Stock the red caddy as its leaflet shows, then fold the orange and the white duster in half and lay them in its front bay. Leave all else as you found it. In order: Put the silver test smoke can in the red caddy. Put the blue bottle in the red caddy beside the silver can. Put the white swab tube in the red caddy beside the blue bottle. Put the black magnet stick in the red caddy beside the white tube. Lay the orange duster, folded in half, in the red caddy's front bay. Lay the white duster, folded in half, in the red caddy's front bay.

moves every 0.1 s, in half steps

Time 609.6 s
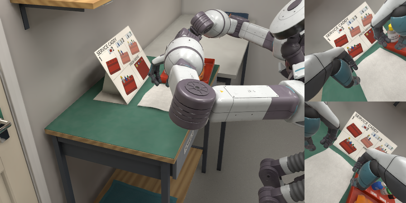C530 R527663613500600502403499525025t522535653i530581655m506581655e621640694 L510663571498600499585501448026t521465654i529419654m506419655e528614442

R497500497
hold
hold
hold
hold
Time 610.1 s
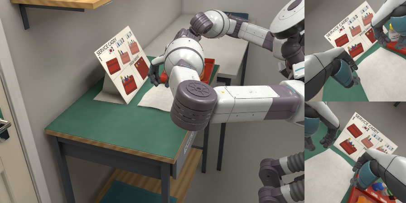C530 R527663612499600502403499525025t522535653i530581655m506581655e620640694 L510663571498600499585501448026t521465654i529419654m506419655e528614441

hold
R499500498 L500500500
hold
hold
hold
R510500513t500496500i500504500m500504500 L508500514t500503500i500497500m500497500
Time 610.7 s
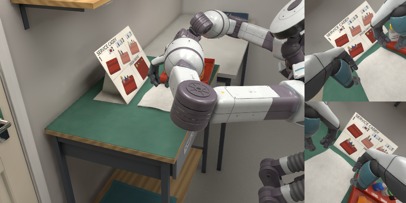C530 R527663612499600502403499525025t522535653i530581655m506581655e620640694 L510663571498600499585501448026t521465654i529419654m506419655e528614441

R518502529t500495500i500506500m500506500 L521502531t500505500i500495500m500495500
R532502554500496500500 L537502554500498500500e483486554
R544504573m500502500 L548502573e480478579
R553504585498494501500 L557502585e479478599
R554504588498494501500 L561504590500498500500e480484607
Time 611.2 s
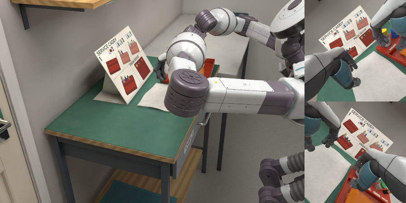C530 R534663624499600502403499523036t521530653i530586655m506586655e639640701 L518663583498600499586501449035t521470654i530414654m506414655e524611457

R554504588500494500500 L562504592500498500500e483486610
R554504588500494500500 L560504592500498500500e488486612
R552504589500494500500 L559504590500498500500e495484614
R553502591500496500500 L561504590500498500500e500490614
R554504588499496498500 L561504590500498500500e506488614
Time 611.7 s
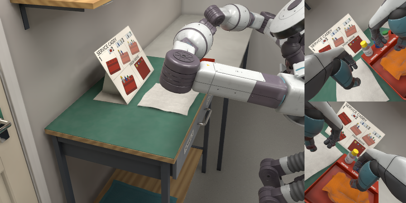C530 R550664649499600502401499517036t521530653i530586655m506586655e671638705 L536664609498600499587501451035t521470654i530414654m506414655e521607486

R554504588499494498500 L561506590e511494614
R552510587500494500500 L559510589501498502500e516494612
R548520584500496500500 L555520586e517502603
R540542568 L543542571e515516587
R527562552500498500500 L528562554e509532565
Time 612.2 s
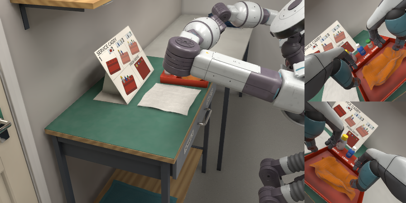C530 R562667669499600502401499513036t521530653i530586655m506586655e697635702 L550667629498600498588501452035t521470654i530414654m506414655e525607514

R515576533e529496493 L514576535502498499500e502542544
R506574521e515498494 L508574520e499542530
R502562510 L504562509e497536514
R501548502 L501548504e495528504
R502534499 L500532500e499518503
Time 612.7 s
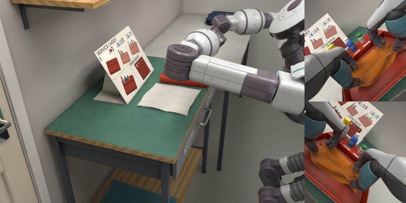C530 R565686676500600502401499512036t521530653i530586655m506586655e703635700 L553686636498600499588501453035t521470654i530414654m506414655e525616521

R500520500e502496499 L500522500e498510501
R500510500 L500510500
Rt500499501
hold
Lt501501500
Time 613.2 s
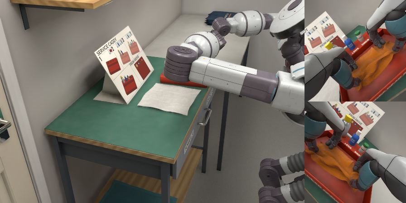C530 R565689676499600502401499512036t521530653i530586655m506586654e703635700 L553689636498600499588501452035t521470653i530414654m506414655e525618521

Rt500499500
Rt500497500i500501500m500502500 Lt501502500i500499500
R501502504500502500500t500493500i500505500m500505500 L499502498t501506500i500496500m500496500
R504502505500504500500t500488500i499510500m500508500 L500502494500498500500t501510500i500492500m500492500
R505502507500506500500t500484500i499514500m500512500 L501502491500496500500t501515500i500490500m500490500
R505502507500506500500t500485500i499513500m500512500 L501502491500494500500t500516500i500492500m500489500
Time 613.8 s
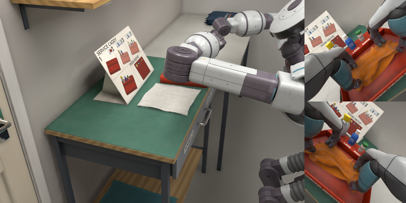C530 R566689677499600502401499514053t522522653i529595655m506594654e704634700 L553689635498600499589501454049t523476653i530407654m506407655e525618521

R506502509t500488500i500509500m500509500 L501502491500494500500t499514499i500494500m500494500
R506502509500504500500i500502500m500503500 L501502491500494500500t499510499i500498500m500498500
R505502507500506500500t499500500i501501500 L501502491
R504502505t500511500i500495500m500497500 L502500493498496501500t499502501
R503502503500502500500t500521498i500488499m500493499 Lt499492501i500504500m500502500
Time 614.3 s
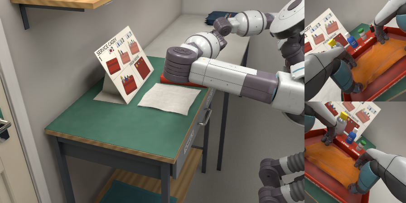C530 R567689678499600502402499519065t522516653i530602655m506601654e705634699 L553689633499600499591501458064t523487652i530402654m506402654e525618520

Rt501531495i500481498m500490499 L501502497t499485500i500508499m500504499
R501502502t501526495i500484498m500491499 Lt500480498i500511499m500505499
Rt500512498i500492499m500493500 Lt500486498m500505499
Rt500500501i500498500m500495500 Lt500493499m500504500
Rt499494502i500501501m500496500 Lt499500500m500504500
